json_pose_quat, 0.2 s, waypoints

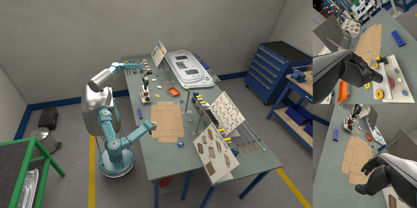R 414 -334 247, 0 0 -100, 62 78 0, 40, tips 15 19 124, 24 74 125, 7 74 125. L 509 407 196, 2 -1 -100, -42 91 -1, 8, tips 19 -34 123, 24 -62 126, 6 -53 122. Base. Camera 213 -1251 1466, 18 70 -69, 97 -25 0
{"right": {"position": [0.414, -0.334, 0.247], "rotation": [0.002, -0.331, -0.944, 0.001], "gripper": 0.040, "thumb": [0.015, 0.019, 0.124], "index": [0.024, 0.074, 0.125], "middle": [0.007, 0.074, 0.125]}, "left": {"position": [0.509, 0.407, 0.196], "rotation": [0.007, -0.214, 0.977, -0.006], "gripper": 0.008, "thumb": [0.019, -0.034, 0.123], "index": [0.024, -0.062, 0.126], "middle": [0.006, -0.053, 0.122]}, "base": [0.000, 0.000, 0.000]}

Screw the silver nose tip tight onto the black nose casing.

{"right": {"position": [0.413, -0.335, 0.247], "rotation": [0.001, -0.331, -0.944, 0.001], "thumb": [0.015, 0.020, 0.124]}, "left": {"position": [0.505, 0.405, 0.195], "rotation": [0.001, -0.089, 0.996, 0.001], "gripper": 0.000, "thumb": [0.017, -0.059, 0.114], "index": [0.021, -0.045, 0.120], "middle": [0.006, -0.048, 0.119]}}
